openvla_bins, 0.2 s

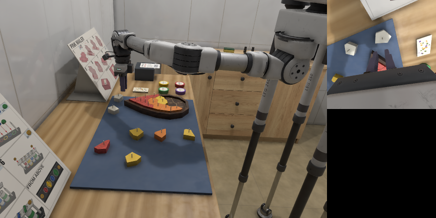R -182 -99 1120, -3 88 47, 14 -47 87, 20. Base. Camera 531, 5 -88 -47

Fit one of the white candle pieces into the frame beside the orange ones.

112 131 138 128 128 128 45 128 128 128
